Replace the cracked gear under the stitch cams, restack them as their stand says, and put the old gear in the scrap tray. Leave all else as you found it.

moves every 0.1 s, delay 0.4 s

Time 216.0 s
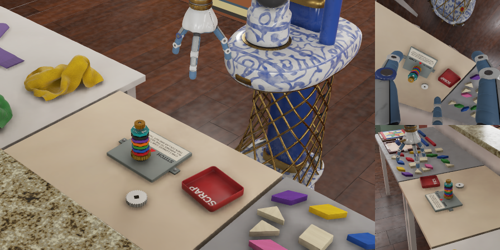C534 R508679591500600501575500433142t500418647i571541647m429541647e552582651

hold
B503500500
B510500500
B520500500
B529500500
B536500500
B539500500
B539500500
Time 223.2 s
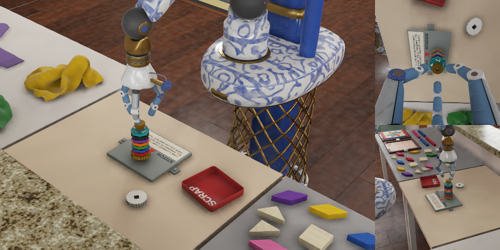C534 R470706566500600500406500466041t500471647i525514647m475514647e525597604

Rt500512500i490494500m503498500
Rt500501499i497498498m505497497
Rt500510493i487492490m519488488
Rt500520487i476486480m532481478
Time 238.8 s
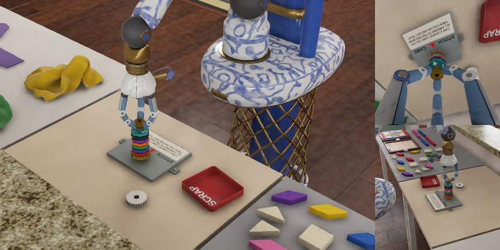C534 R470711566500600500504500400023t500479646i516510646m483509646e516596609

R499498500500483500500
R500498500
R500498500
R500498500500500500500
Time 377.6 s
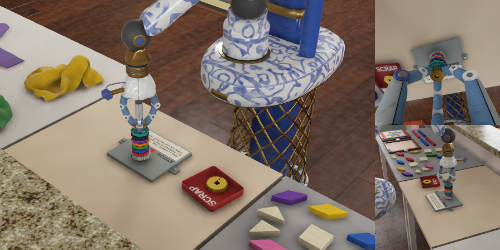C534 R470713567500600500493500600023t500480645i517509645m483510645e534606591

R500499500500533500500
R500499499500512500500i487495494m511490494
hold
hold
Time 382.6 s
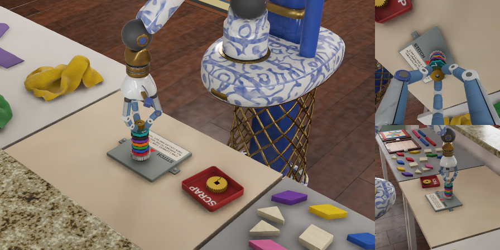C534 R470713566500600500404500529023t500481646i518507646m485512645e527601598

R500499501500498500500t500507497i487500495m507489495
R500499501500491500500t500502499i495501499m502495499
R500499502500483500500t500499500i501500500m500501500
R500499502500478500500t500499500i501501500m499501500
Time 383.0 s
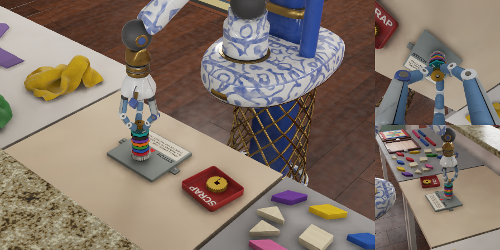C534 R470713566500600500417500556022t500481646i518504646m487515645e529602596

R500500502500474500500t500499500i501501500m499502500
R499500502500463501500t500498499i501501499m498502499
R499500502500452501500t500494500i505503499m494502500
R499500502500447500500t500492500i505506500m492500501
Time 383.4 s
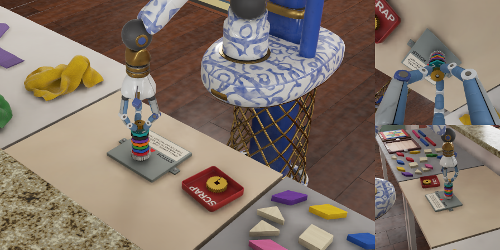C534 R470713566500600500410500545025t500479646i520504646m486515646e528601597

R499501502500449500500t500494501i505508500m492499501
R499500501500468500500i502506501
R500500500500488500500t500500501i500503500m497499500
Rt500501500i499501500m498499500
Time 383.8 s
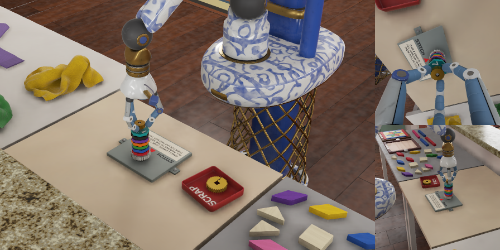C534 R470713567500600500400500503030t500477646i522507646m485516645e524599601

Rt500503500i497500500m501497500
Rt500508499i493497500m507495500
Rt500513500i490495500m510494500
Rt500512500i490494500m510494500
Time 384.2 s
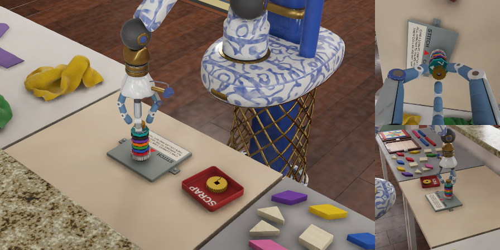C534 R469713568500600500415500447043t500470647i527514646m476516646e521598604

Rt500501499i497498499m502499499
Rt500508495i486491492m511494493
Rt500518488i473484481m522487483
Rt500525484i466480474m529483477
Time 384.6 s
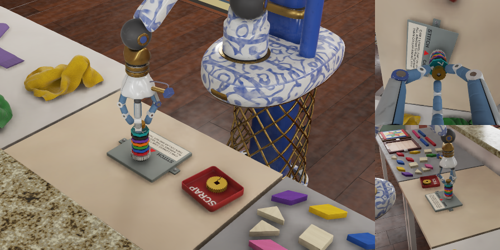C534 R469713567500600500415500447030t500478646i522513647m480511647e521598604

Rt500522487i470482478m525486482
Rt500517491i475484484m519490488
Rt500519489i472482480m522489485
Rt500522487i469480477m525487482
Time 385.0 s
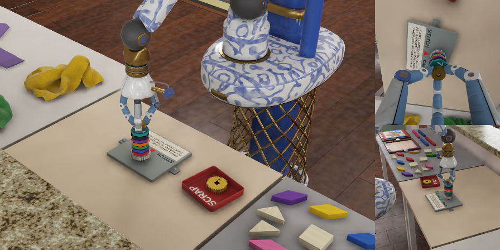C534 R469713567500600500415500447022t500481646i519512646m486508644e521598604

Rt500523486i468479475m526486480
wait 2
R500498501500505500500t500517490i474483482m520491487
R500498501500510500500t500515492i477484485m517492490
R501498501501513500500t500518490i473482481m520490487
R501498501501515500500t500521488i469482478m522487484e507502494
R501498500500516500500t500523486i465481474m524485481
R501498500500515500500i464483474m522484482
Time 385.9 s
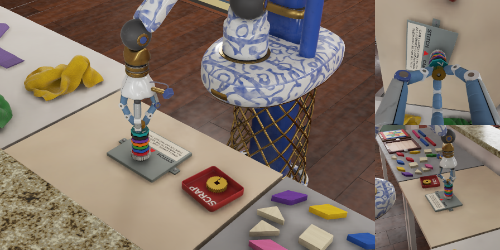C534 R469714567500600499414500449021t500482645i519511646m487507644e521598604

R501498500500513500500i463484474
R501498500500512500500m521482482
R501498500500511500500
R501498500500510500500i461487473m520480482
